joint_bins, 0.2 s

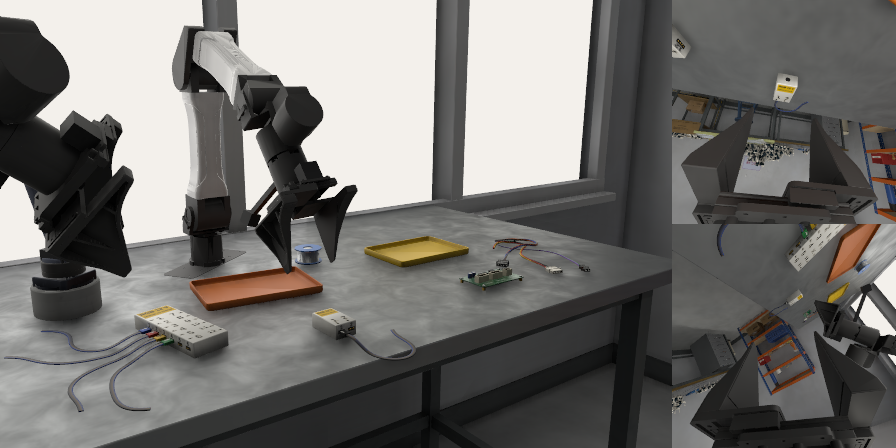R joints -4 -23 119 55 43 -27, 297 -207 182, 38 70 -60, -66 66 36, 75. L joints 35 2 114 29 94 2, 378 92 93, 51 -28 -81, 51 86 3, 75. Camera 730 -677 336, -36 91 -22, 93 37 -1

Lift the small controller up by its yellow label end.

153 136 116 131 131 122 255 129 143 126 121 127 128 255
